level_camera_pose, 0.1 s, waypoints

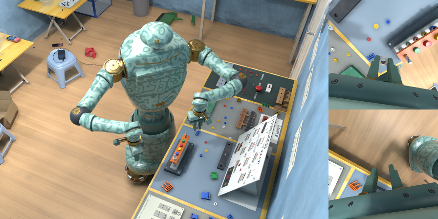R -136 1361 952, 0 100 0, -38 0 92, 27. L 186 1335 1122, 0 100 0, -96 0 -29, 19. Base. Camera 1479, 1 73 68, 100 -1 0
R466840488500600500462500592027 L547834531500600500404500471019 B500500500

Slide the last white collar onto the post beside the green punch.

R466840488500600500461500592027 L542829526499600500404499471000
